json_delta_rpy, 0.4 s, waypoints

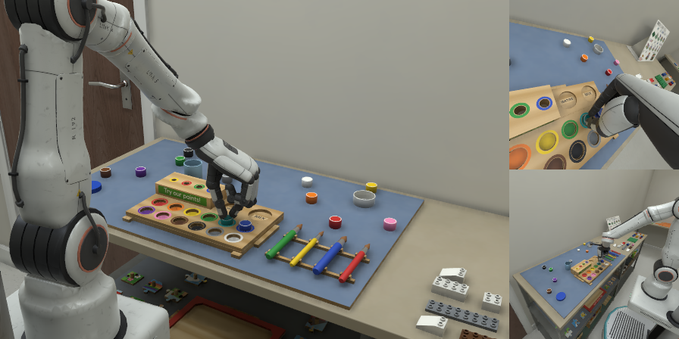R 524 -58 61, -4 8 -100, 52 -85 -9, 0, tips 21 51 177, 23 76 177, 9 62 105, -14 57 93, -30 55 84. Base. Camera -509 -580 677, 84 37 -41, 41 -91 1

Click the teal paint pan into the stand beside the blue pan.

{"arm": {"position": {"x": -1.7, "y": 2.4, "z": -4.4}, "rotation": {"roll": -0.1, "pitch": 0.6, "yaw": 0.0}, "thumb": {"thumb_x": 0.9, "thumb_y": 2.3, "thumb_z": -1.2}, "index": {"index_x": -1.0, "index_y": 4.6, "index_z": -0.3}, "middle": {"middle_x": 0.0, "middle_y": 0.0, "middle_z": -3.0}, "ring": {"ring_x": 0.0, "ring_y": 0.0, "ring_z": -3.0}, "little": {"little_x": 1.0, "little_y": 1.0, "little_z": -2.0}}, "base": {"forward": 0.1, "left": 0.0, "turn_left": 0.0}}
